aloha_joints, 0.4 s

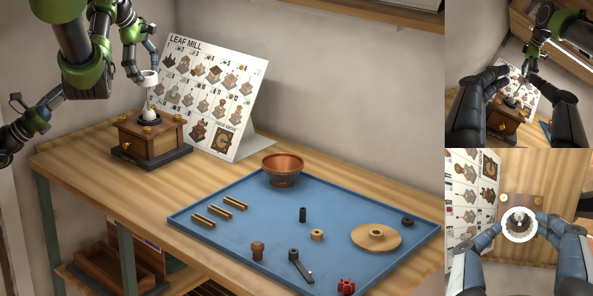R joints -45 31 82 -32 -86 -158, 553 122 246, 3 -29 -96, -98 -20 2, 52, tips 0 -34 145, 12 34 146, -12 35 146. L joints -3 -40 97 152 -75 -55, 335 182 247, 92 12 36, -6 -89 45, 30, tips 0 24 145, 12 -23 146, -12 -23 146. Torso joints 783. Base. Camera -571 -1283 880, 64 63 -44, 70 -72 -3
[-0.054, -0.701, 1.688, 2.660, -1.303, -0.954, 0.24, 0.000, 0.024, 0.145, 0.012, -0.023, 0.146, -0.012, -0.023, 0.146, -0.784, 0.545, 1.423, -0.565, -1.495, -2.763, 0.41, 0.000, -0.034, 0.145, 0.012, 0.034, 0.146, -0.012, 0.035, 0.146, 0.783, 0.000, 0.000, 0.000]

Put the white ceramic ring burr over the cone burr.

[-0.055, -0.701, 1.687, 2.661, -1.302, -0.954, 0.24, 0.000, 0.024, 0.145, 0.012, -0.023, 0.146, -0.012, -0.023, 0.146, -0.784, 0.509, 1.318, -0.575, -1.375, -2.686, 0.30, 0.000, -0.021, 0.142, 0.012, 0.024, 0.145, -0.012, 0.024, 0.145, 0.783, 0.000, 0.000, 0.000]
